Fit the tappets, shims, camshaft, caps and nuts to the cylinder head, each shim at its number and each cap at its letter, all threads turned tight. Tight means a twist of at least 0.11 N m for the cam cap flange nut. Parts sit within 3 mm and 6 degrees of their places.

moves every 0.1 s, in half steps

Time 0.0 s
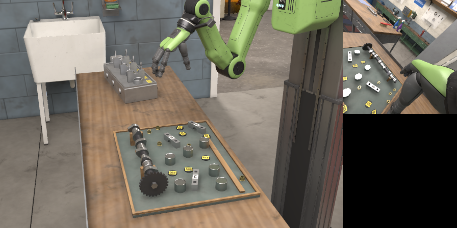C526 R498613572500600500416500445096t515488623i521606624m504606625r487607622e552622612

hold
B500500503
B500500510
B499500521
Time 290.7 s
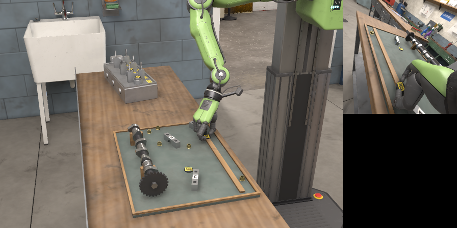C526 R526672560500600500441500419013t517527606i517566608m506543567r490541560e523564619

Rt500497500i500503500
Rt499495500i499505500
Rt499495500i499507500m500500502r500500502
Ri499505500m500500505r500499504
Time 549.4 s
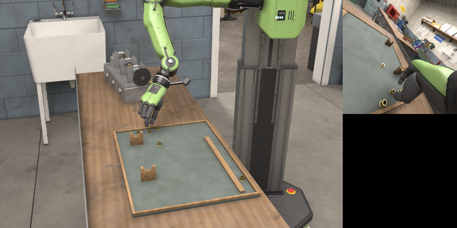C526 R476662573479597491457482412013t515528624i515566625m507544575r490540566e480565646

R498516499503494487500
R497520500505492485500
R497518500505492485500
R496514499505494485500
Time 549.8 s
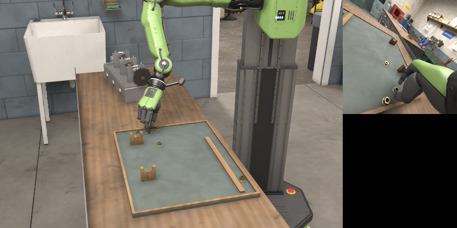C526 R476666573490599493460490409013t515528624i515566625m507544575r490540566e481564644

R494514498507494485500
R497512497509496487500
R498512499510496488500
R500508500507498492500
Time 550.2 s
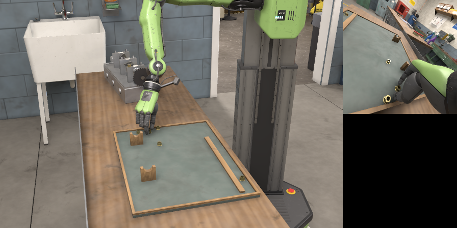C526 R475669573499600499463498407013t515528624i515566625m507544575r490540566e482560638

R500502500
hold
hold
Rt500505500i500495500
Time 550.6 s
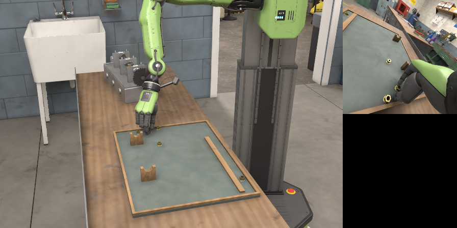C526 R475669573500600500463500407013t515528624i515566625m507544575r490540566e482560637

hold
Rt500505500
Rt500504500i501494500
Rt500504500i501495500
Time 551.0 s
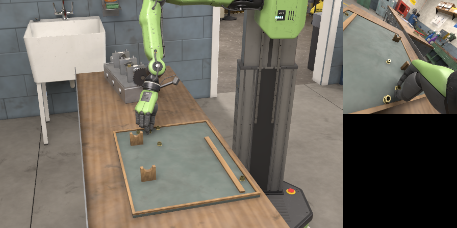C526 R475669573500600500463500407004t515533624i515561626m507544575r490540566e482560637

Rt500504500i501494500
Rt500501500i500498500
Rt501504498i501494498m500499499r500500499
Rt501509497i502490496m500500497r500500497
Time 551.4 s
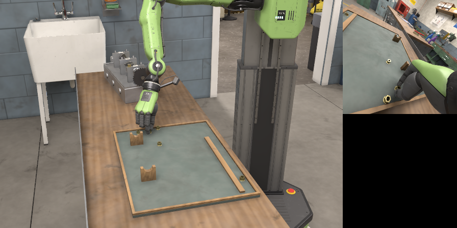C526 R475669573500600500463499407002t515534624i516558626m507544574r490540565e482560637

Rt501512496i502488495
Rm500500497r500500497
Rm500500497r500500497
Ri501490497m500500497
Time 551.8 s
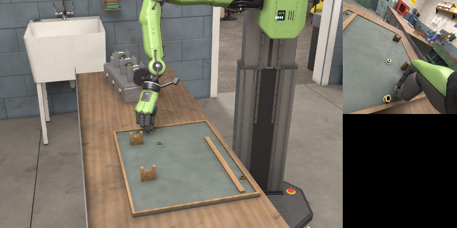C526 R476669573500600500463500407002t515534624i516557625m507544570r490540561e482560637

Rm500500497r500500497
hold
R500496500m500500497r500501497
R500488500e501488498
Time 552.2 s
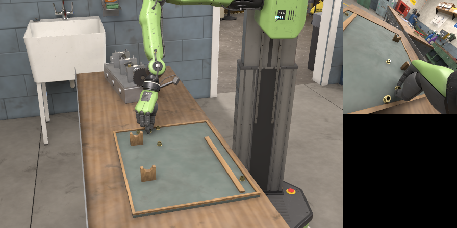C526 R475668573500600500463500407002t515535624i516558625m507544567r490541558e482560637

R500476500e501476498
R500464500t502511496m500500497r500501498e500464500
R502452501e498460506
R502442501e498458511
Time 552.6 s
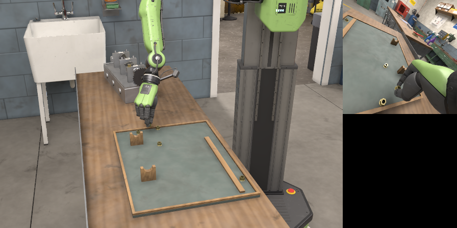C526 R475660573500600499463499407001t515535624i516558626m507544564r490542556e482553637

R502442501i502489496m500501498r499501499e498458509
R500446503e499456504
R500448503e500456500
R500448503e500456500
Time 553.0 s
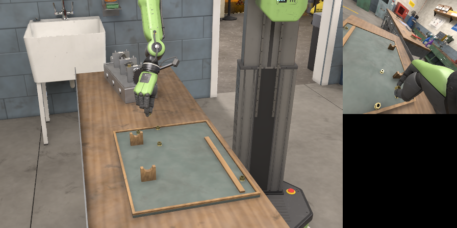C526 R475650573499600498463498407002t515535624i516558625m507545563r489543555e482543638

R500448503e500454500
R502448504e500456500
R502446504e500456500
R500448503e500454500
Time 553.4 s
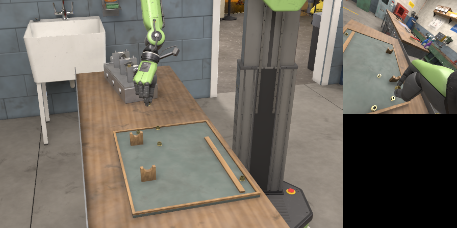C526 R475640573499600498463498407002t515535624i516558625m507545563r489543555e482533638

R500448503e500454500
R500446503e500456500
R500450503e500454500
R502458504e502452491
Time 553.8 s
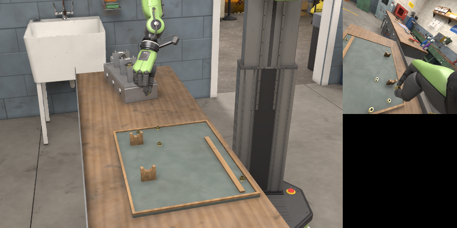C526 R475631573500600498463498407002t515535624i516558625m507545563r489543555e482523638

R500470503e502462489
hold
hold
hold
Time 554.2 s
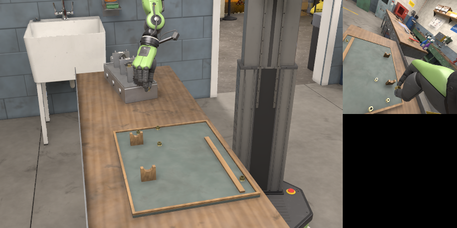C526 R475628573500600500463500407002t515535624i516558625m507545563r489543555e482519637

hold
hold
hold
B493500493
B481500480
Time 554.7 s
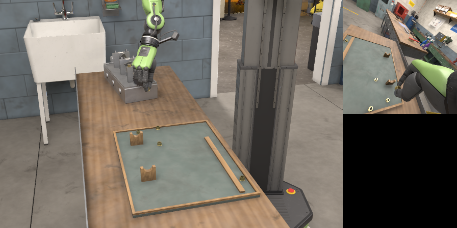C526 R475628574500600500462500407002t515535624i516558625m507545563r489543555e482519638

R500498506 B466501464
R498496514 B453502449
B444503440
B440504436
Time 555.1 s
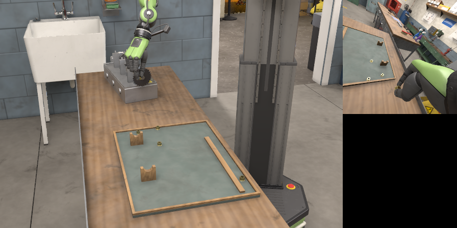C526 R466628603500600500453500412002t515535624i516558625m507545563r489543555e480519672

R503496503 B439504436
B442504441
B450503449
R503500497 B461502461
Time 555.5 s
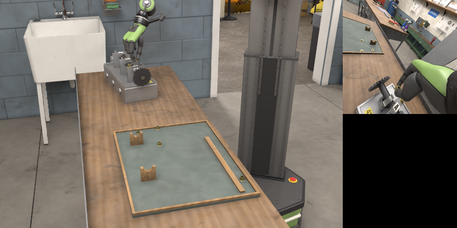C526 R459628661500600499436499423002t515535624i516558625m507545563r489543555e485519720

B474501475
R499502489 B489501490
R499502486
hold
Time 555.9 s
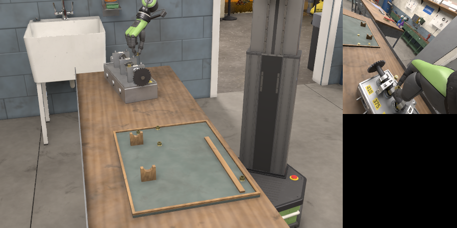C526 R459627675499600499433499426002t515535624i516558625m507545563r489543555e487519732

hold
R502498504
hold
hold
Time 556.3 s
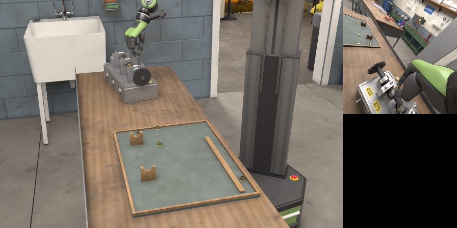C526 R459627674500600500433499426002t515535624i516558625m507545563r489543555e487519731

hold
hold
R505498494500498500500
R518488482499490502500
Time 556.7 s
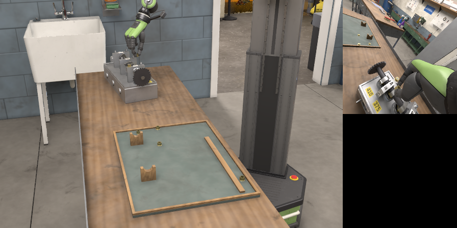C526 R459628673500600500433500425002t515535624i516558625m507545563r489543555e487519731

R530482471497486500500
R525486474497488500500
hold
R503500497
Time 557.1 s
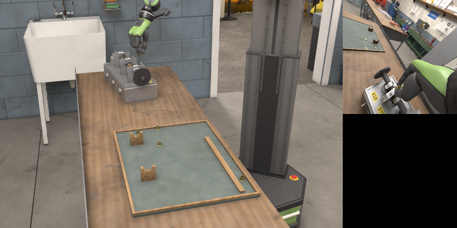C526 R464625668499600498439498421002t515535624i516558625m507545563r489543555e487518731

hold
hold
R500506500e500506500
R501518498e500518500
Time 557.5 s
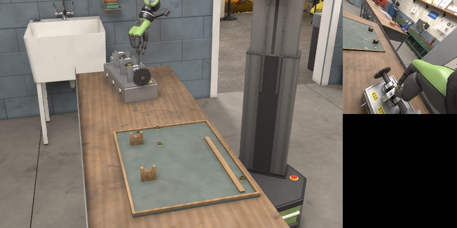C526 R464625669499600498439498421002t515535624i516558625m507545563r489543555e487518731

R500532500e500532497
R500538500e500536497
R500530500e500528497
hold
